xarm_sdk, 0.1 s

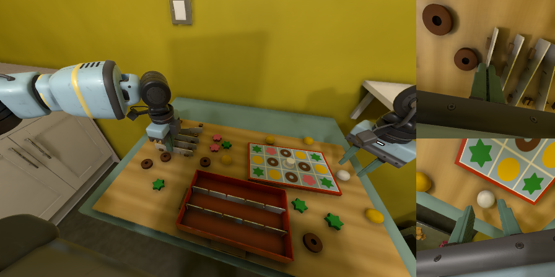R 566 -305 65, 0 0 -100, 71 71 0, 37. L 520 240 37, 0 0 -100, 100 0 0, 1. Base. Head 15 44. Camera 220 22 409, 70 19 -69, 27 -96 0
right.set_servo_cartesian([566.4, -305.2, 64.7, -180.0, -0.1, 135.1])
right.set_gripper_position(283)
left.set_servo_cartesian([520.3, 239.6, 37.0, 179.9, 0.2, 90.3])
left.set_gripper_position(10)
base.move(0.0, 0.0, 0.0)
head.move(15.5, 43.7)

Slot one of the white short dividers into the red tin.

right.set_servo_cartesian([566.4, -305.3, 64.4, -180.0, -0.1, 135.1])
left.set_servo_cartesian([520.1, 239.5, 36.9, 179.9, 0.2, 90.3])
left.set_gripper_position(0)
base.move(0.1, -0.2, 0.0)
